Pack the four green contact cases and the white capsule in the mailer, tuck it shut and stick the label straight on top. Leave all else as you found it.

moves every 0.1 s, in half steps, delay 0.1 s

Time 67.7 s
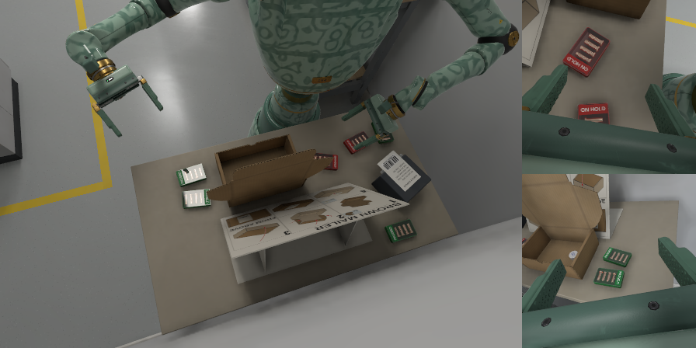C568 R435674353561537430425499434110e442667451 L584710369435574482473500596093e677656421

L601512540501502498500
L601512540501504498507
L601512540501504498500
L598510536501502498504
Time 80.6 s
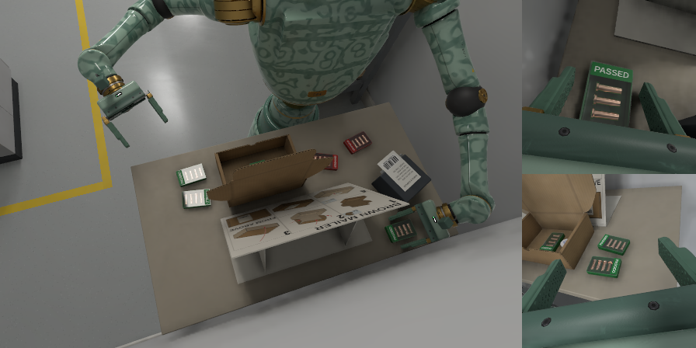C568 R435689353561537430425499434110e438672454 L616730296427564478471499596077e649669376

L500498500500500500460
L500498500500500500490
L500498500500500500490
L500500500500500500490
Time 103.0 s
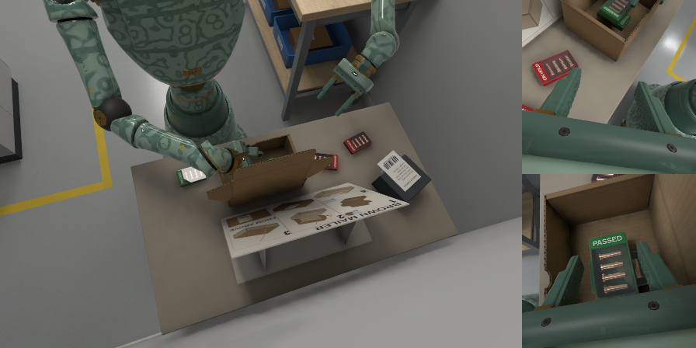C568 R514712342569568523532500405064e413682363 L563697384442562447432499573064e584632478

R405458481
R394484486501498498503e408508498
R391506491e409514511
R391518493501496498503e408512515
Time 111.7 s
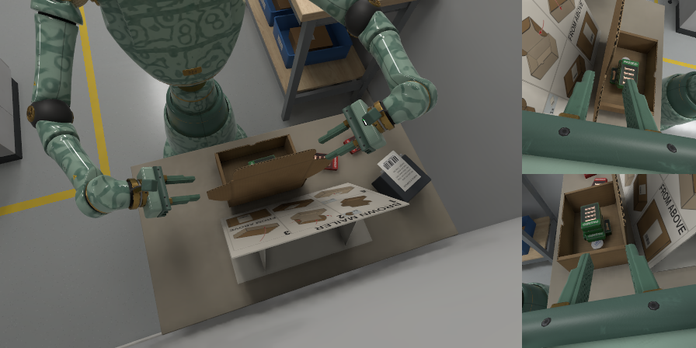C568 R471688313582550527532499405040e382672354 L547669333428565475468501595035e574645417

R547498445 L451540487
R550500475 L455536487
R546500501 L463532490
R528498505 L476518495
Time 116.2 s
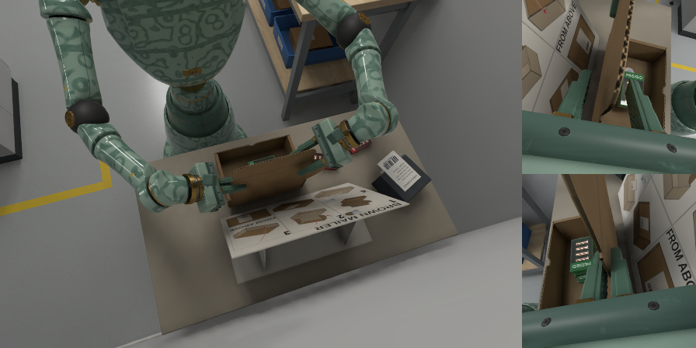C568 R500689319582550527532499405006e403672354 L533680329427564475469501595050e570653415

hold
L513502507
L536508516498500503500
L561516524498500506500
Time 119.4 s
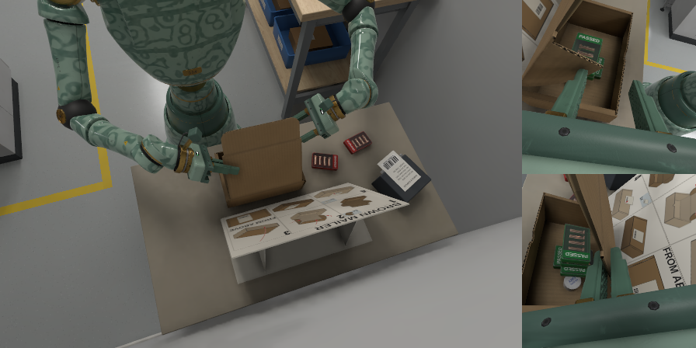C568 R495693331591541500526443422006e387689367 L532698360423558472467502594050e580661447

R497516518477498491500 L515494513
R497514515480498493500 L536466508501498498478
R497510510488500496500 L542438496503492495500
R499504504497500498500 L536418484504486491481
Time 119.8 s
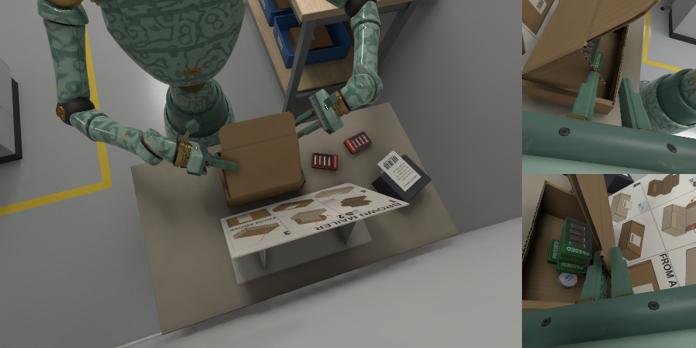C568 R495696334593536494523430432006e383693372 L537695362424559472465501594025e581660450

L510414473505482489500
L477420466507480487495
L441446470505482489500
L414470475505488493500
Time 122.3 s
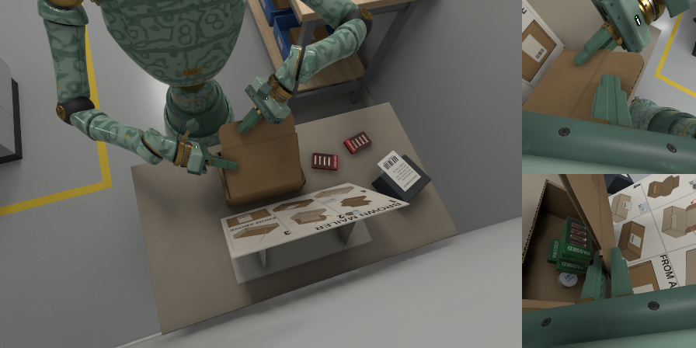C568 R494696335594535494522429434006e382694373 L498678351440569459443500582000e575660427

R498502503492500497500 L486548534492482511500
R499500502494502495500 L482554532491482513500
R499500502494504495500 L481558523491482513500
R500500503494504495500 L488558506491482513500
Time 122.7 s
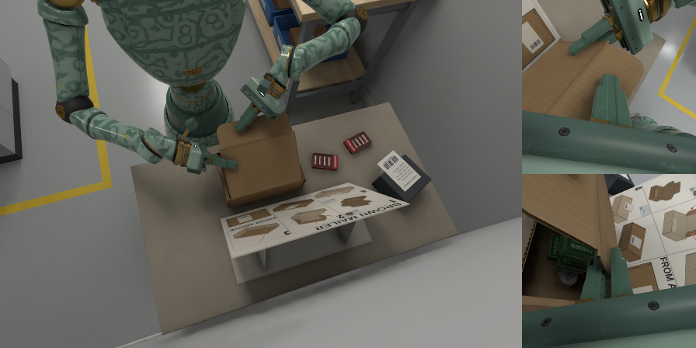C568 R494698336594533493522424439006e381695375 L496687356441560445433501574000e575668439

R499502504492502494500e500512517 L498554489492482511500
R501502506492500494500 L504548481492482511500
R500502507492500494500 L506542477491484509500
R500504507492500494500 L508540481495490504500
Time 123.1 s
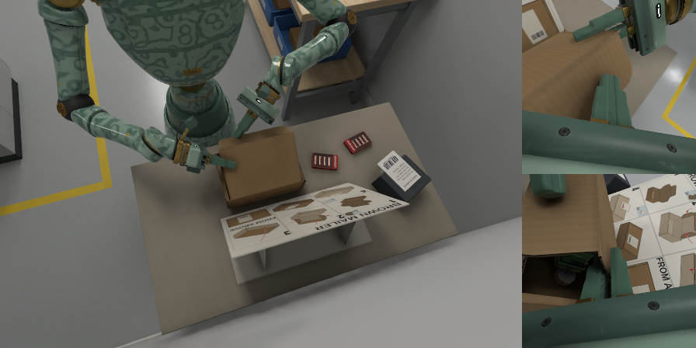C568 R493700336595530489519419445006e380697378 L495698355445550433423500564000e571678448

R500502507494500495500 L509536487499494502500
R500502507495500497500 L509530491
R501498506498498496500 L508522496
hold
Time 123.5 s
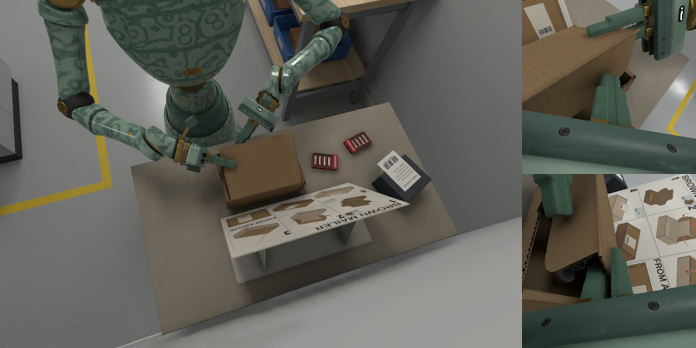C568 R493701337595527486517414451006e379698380 L496705353447546429420500560000e568682450

R499496504
L502504497
hold
L502504497
R500502507495498497500 L503510495
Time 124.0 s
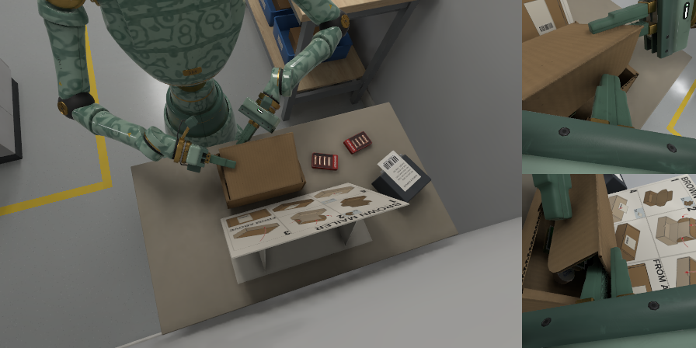C568 R493701337596526486517414452006e379698381 L497706353447546429420500560000e568682450

R497506510489498495500 L502516494501498498500
R496510512485498494500 L502516497
R496514512483498493500 L501512498
R498514513483498493500 L499508504500498500500
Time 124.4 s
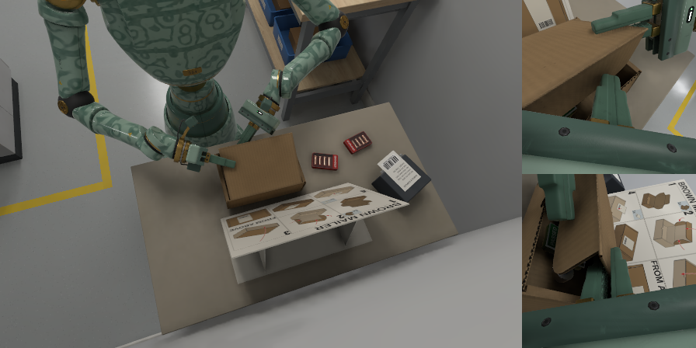C568 R493703338596523484514410459006e378699383 L497708353447547429420500560000e568683451

R499516512485498494500 L498500513
R499514509491498496500 L494484523e505496513
L492466529501500498500
R498504506500498500500 L495440521503502495500
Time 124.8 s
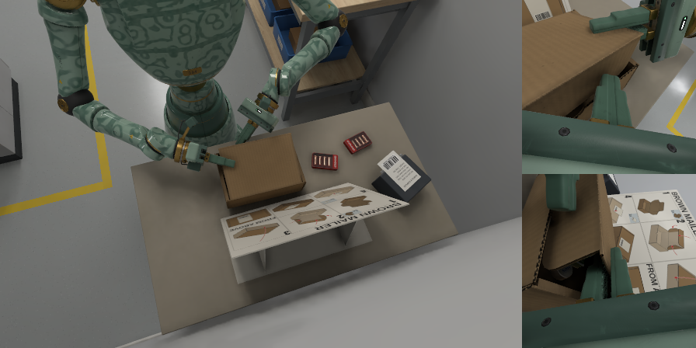C568 R493705339597517482510406469006e377700385 L496709356448547429419500559000e568683453

L503428507507506493500
L528448478510508493500
L553478454509506494500
L562500444506504495500
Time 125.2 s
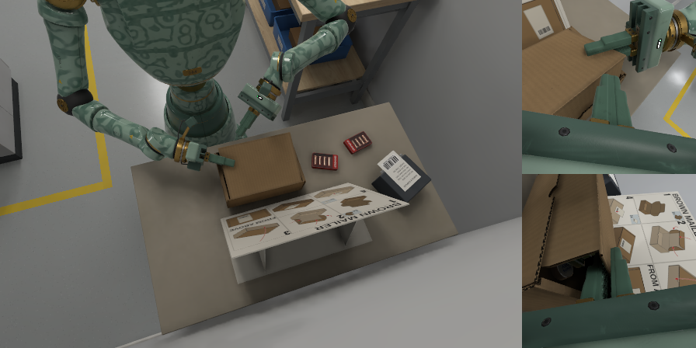C568 R493705339597517483511406469006e377700385 L498696357448553433421500562000e573676448

L560512447506504495500
L538522468
L516528492501502498500
L503520502
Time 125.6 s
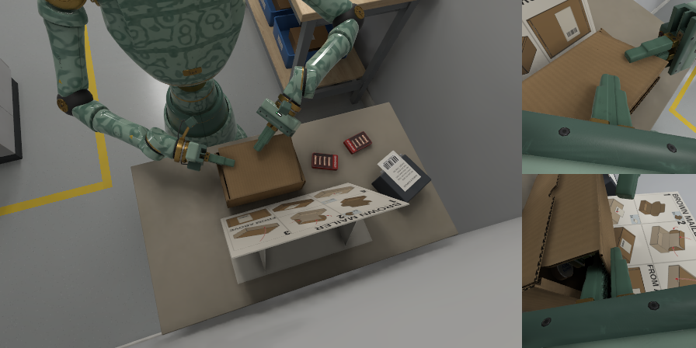C568 R493705340597517483511406469006e377700385 L510698347447557437423499564000e575671444

L500508503
hold
hold
R500500500501500498524
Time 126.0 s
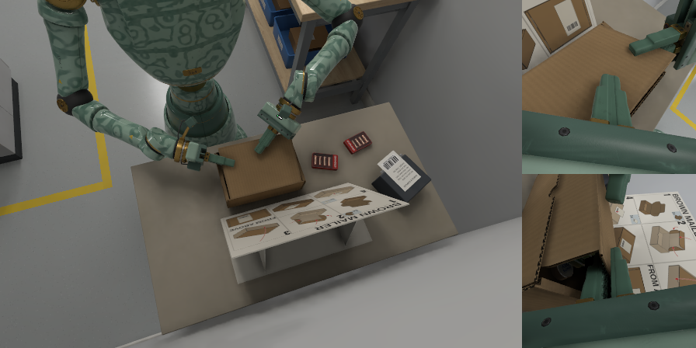C568 R493705340597517483511406469006e377700385 L510701347447557438424500564000e575671444

hold
hold
hold
R502498501499498502500
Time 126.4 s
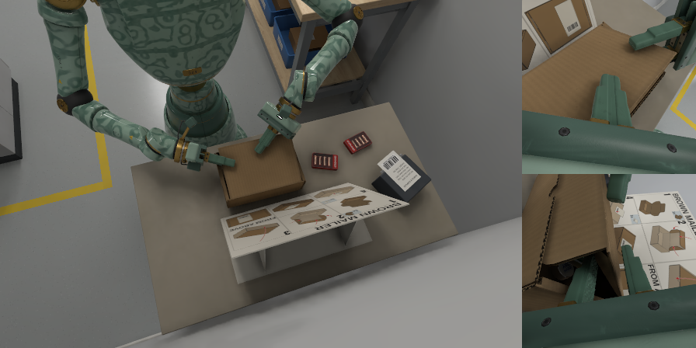C568 R493706339597517483511406468030e377700385 L510701347447557437424500564000e575671444

R500500503495494514500
R499504502491490526504
R497506500489488532500
R494502501492490531500
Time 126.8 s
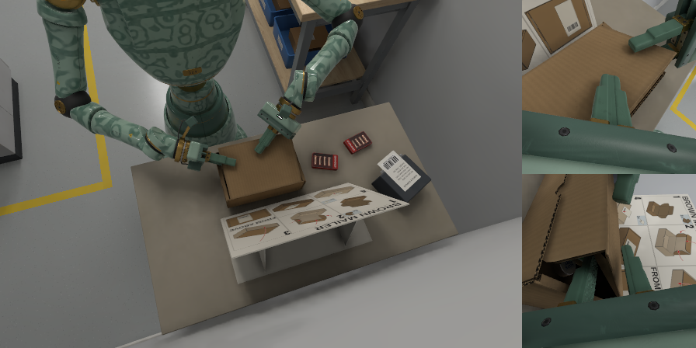C568 R493706340596526486521406473034e376698381 L510701347447557437423500564000e575671444

R478492504495494521500
R459484505
R451478507e455490507
R448476507e453488511
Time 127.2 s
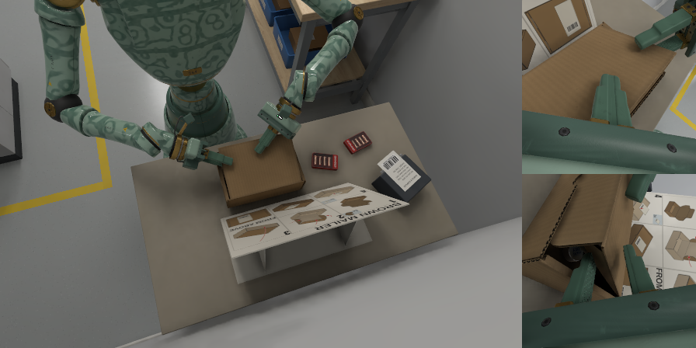C568 R488705340591540489537410478034e372693375 L510701347447557437424500564000e575671444

R445472508e449482510
R447468509 L499502502
R457460506 L499508504500502500500
R468456504 L496518509500504500500
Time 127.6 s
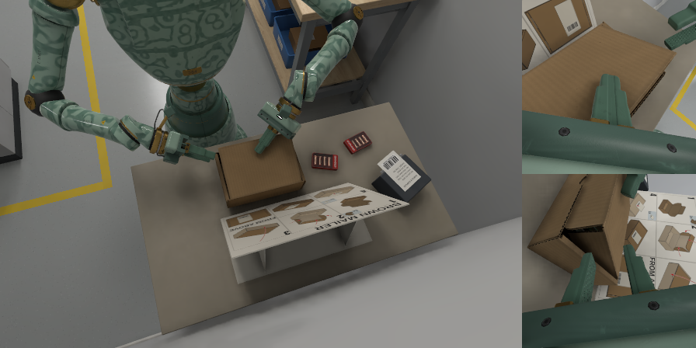C568 R476699342591540489537410478034e361689377 L510701347447557437423500564000e575671444

R482472502 L495526511
R494490501 L492532511
L492532511
L492532511
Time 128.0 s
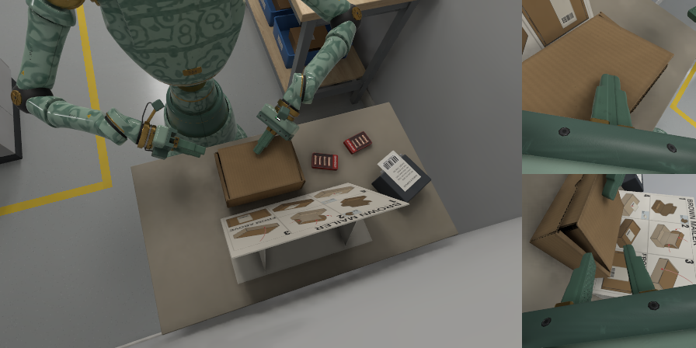C568 R472693342591540489537410478034e357686377 L509706349446557438425500566000e574673446

L491528509
L494520505
L498512503
hold
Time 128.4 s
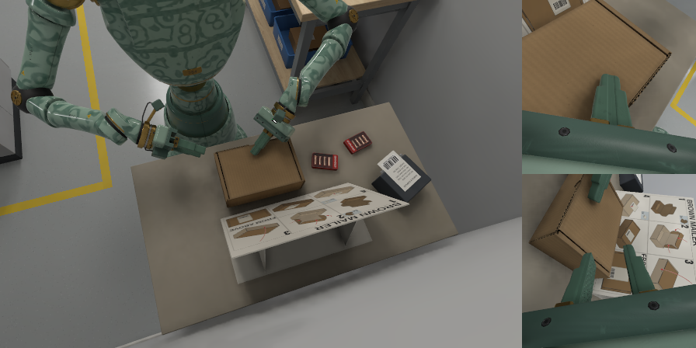C568 R472693342591540489537410478034e357686377 L508712351446557438425500566000e573675447

hold
L501474508502498501500
L506448516501496506500
L528440520500490514500
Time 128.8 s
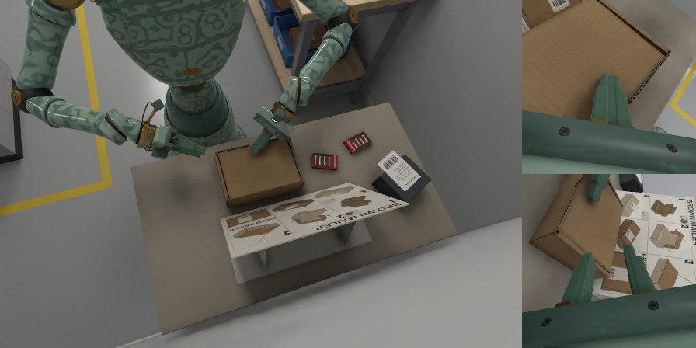C568 R472693342591539489537410478034e357686377 L508711351446557438424499565000e573675448

L549448518498484523500
L562464513498480530500
L564480507498480533500
L566488503498478533500
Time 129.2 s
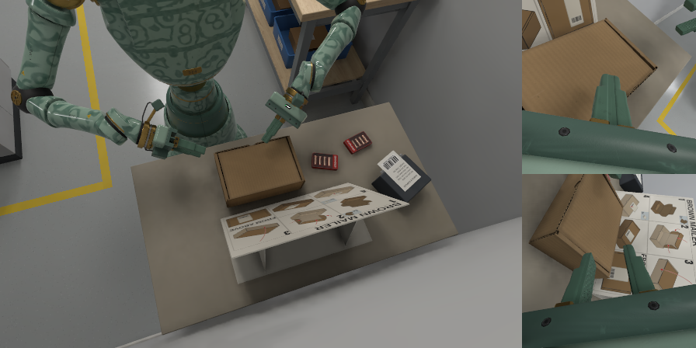C568 R472693342591539489537410478034e357686377 L517700355445548432418487556000e578668458

L568488505498478530500
L568490505498478530500
L568490502499478532500
L569492500499478532500
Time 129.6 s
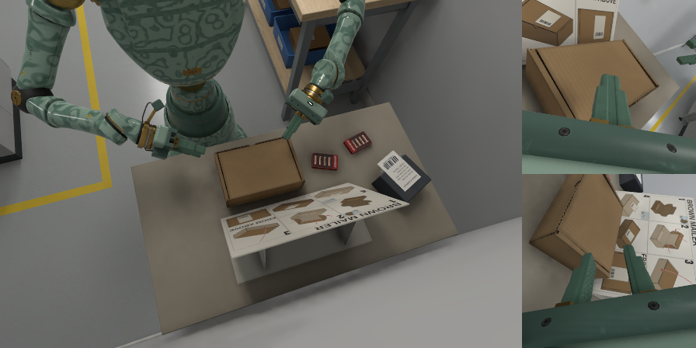C568 R472693342591539489537410478034e357686377 L532697356447534422416468543000e579664468

L568496502499480532510
L568500505502480531507
L569504503504480532505
L566506501504482532500
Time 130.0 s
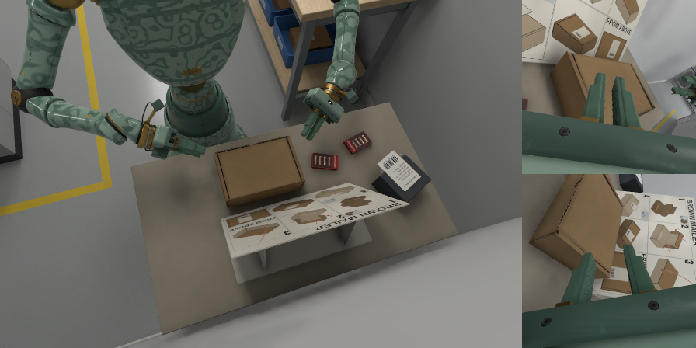C568 R472693342591539489537410478034e357686377 L547696357453523414420448530005e574670476

L565508502506484533504
L565512502507486535500
L563516501507486535504
L560518499508486533500
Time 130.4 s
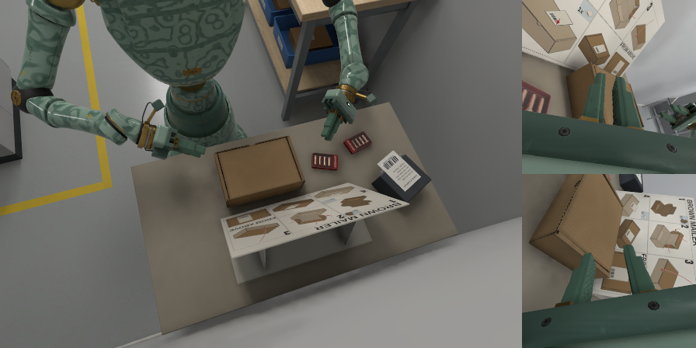C568 R472693342591539489537410478034e357686377 L562698358459515410433428518010e570676478

L559520500510488534505
L559520500510488534500
L559520500510488534504
L557522499510488534500
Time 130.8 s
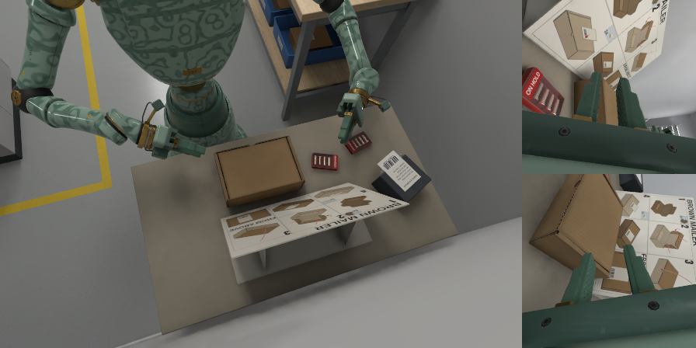C568 R472693342591540489537410478034e357686377 L575703359465510407454412508019e569678475

L557522499510490534505
L559522500510490534500
L560522502511488533504
L562522500511488533500
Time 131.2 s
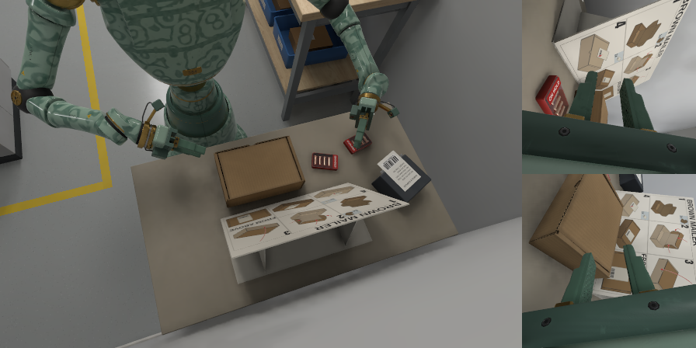C568 R472693342591540489537410478034e357686377 L588708359470508405479402499028e569680470

L559522500511488533503
L552520500509490529500
L542516500506492522500
L522508501503496512500
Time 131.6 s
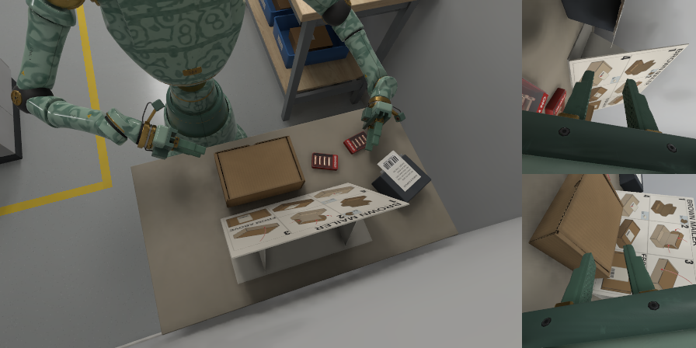C568 R472693342591540489537410478034e357686377 L601712359476508403504400491035e570680463

hold
hold
L511500488
L521502474
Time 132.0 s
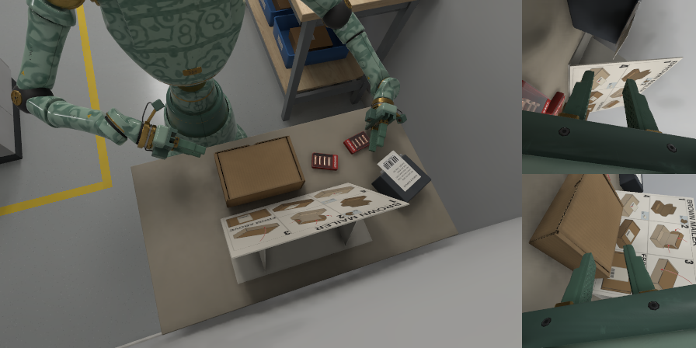C568 R472693342591539489537410478034e357686377 L603713359477508403509401490035e571680461

L525502469
L524500470
L524498473
L519500477
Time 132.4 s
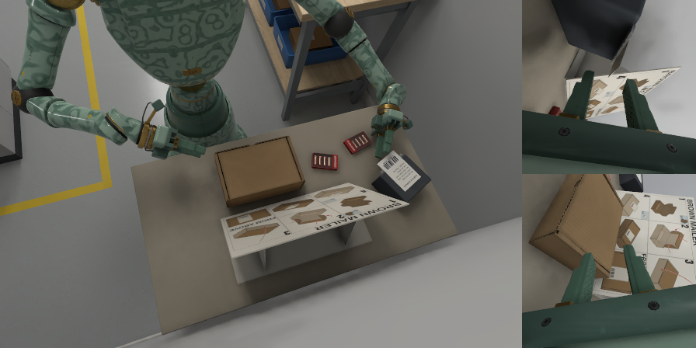C568 R472693342591540489537410478034e357686377 L608714353477508403509401490035e571679448

L512500487
hold
hold
L499498502500500500464
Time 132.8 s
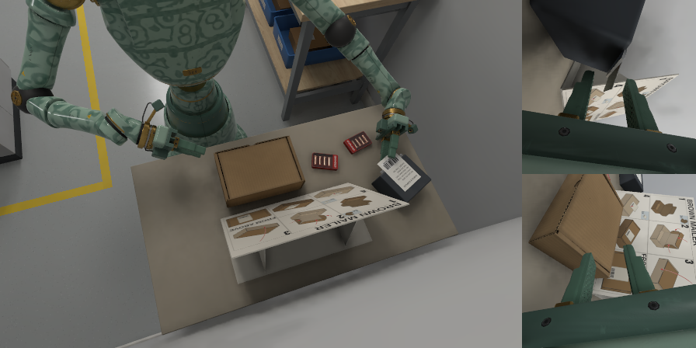C568 R472693342591540489537410478034e357686377 L611714350477508403509401490035e570676439

hold
hold
hold
hold
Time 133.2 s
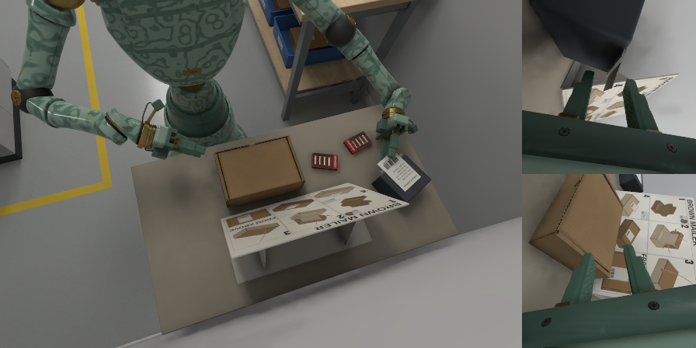C568 R472693342591539489537410478034e357686377 L611714350477508403509401490035e570676439

hold
hold
hold
hold
hold
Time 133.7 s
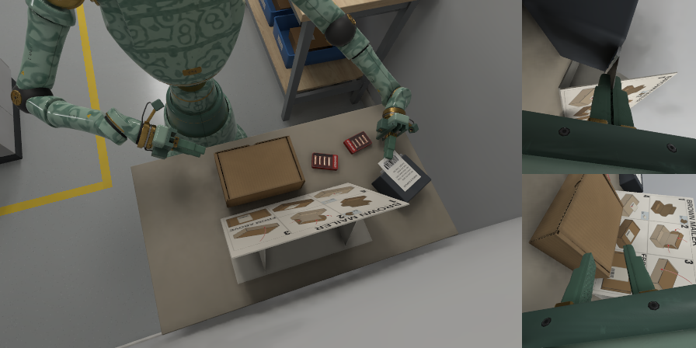C568 R472693342591539489537410478034e357686377 L611713350477507403508401491000e570676440

hold
hold
L500506500e493508503
Le493510503
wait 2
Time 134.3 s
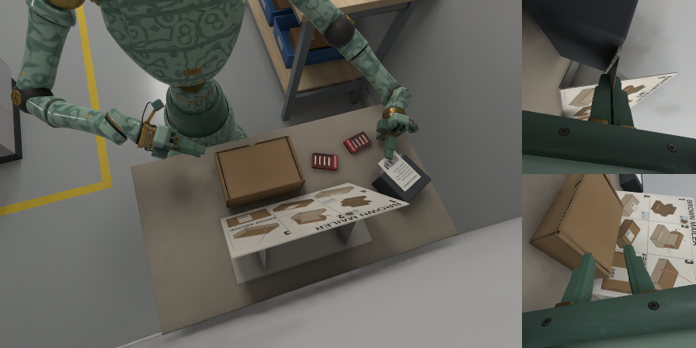C568 R472693342591539489537410478034e357687377 L611713350477507403508401491000e570677440

L501492498510500507500
L501478498518500513500
L502466497520498517500
L503462495520498517500
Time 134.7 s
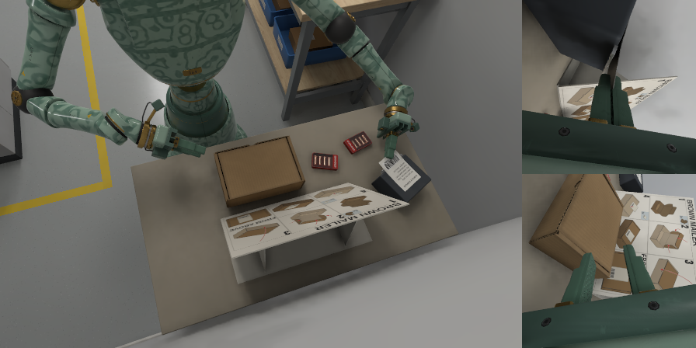C568 R472693342591539489537410478034e357687377 L611711350476512404513402484000e571677444

L503454495517500514500
R500500500503500500497 L505446493513500512500
R503502495509502501500 L500438493508502506500
R510504490516506504500 L485438494
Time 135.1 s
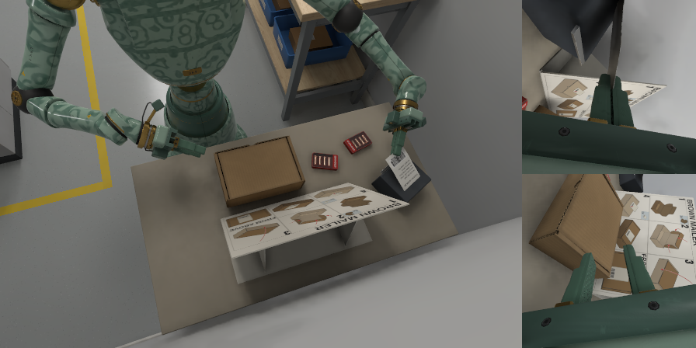C568 R472693342591539490536410477034e357687377 L612701349475521406524407473000e576671449

R513506485524510507496 L446460496500506500500
R516506482530512507493 L407484500497512500500
R517508480531514508500 L389498504497514500500
R517508480533514509496 L386502504498512499500
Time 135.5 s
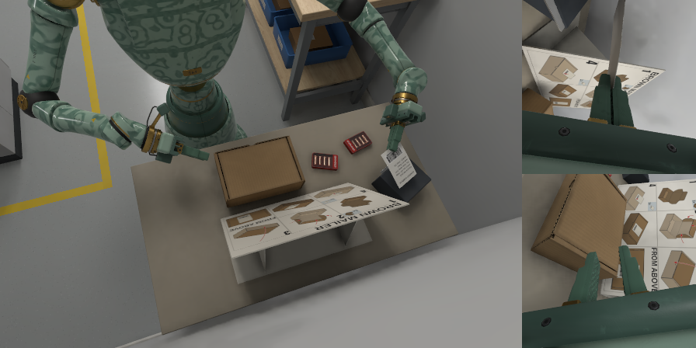C568 R475694339589545491538417460024e362687373 L601692347470522407523407471000e578668458

R516506482533512509500 L387502503498512499500
R516506482533512509497 L383504502497514500500
R516506482533514509500 L384504503497514500500e490514515
R516508482533514509496 L386504504500514500500e491514509
